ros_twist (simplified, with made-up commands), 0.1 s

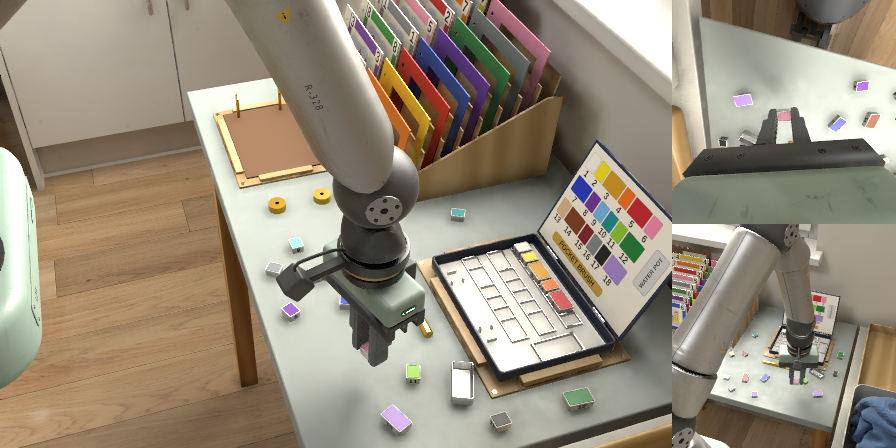R 466 -133 53, 0 0 -100, -31 95 0, 18. Base. Camera 265 -644 726, 23 71 -67, 95 -30 0

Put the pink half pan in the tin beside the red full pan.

twist: {linear: {x: 0.167, y: -0.006, z: 0.010}, angular: {x: 0.00, y: -0.01, z: 0.72}}
gripper: {position: 0.016}
cmd_vel: {linear: {x: 0.000, y: 0.000}, angular: {z: 0.00}}
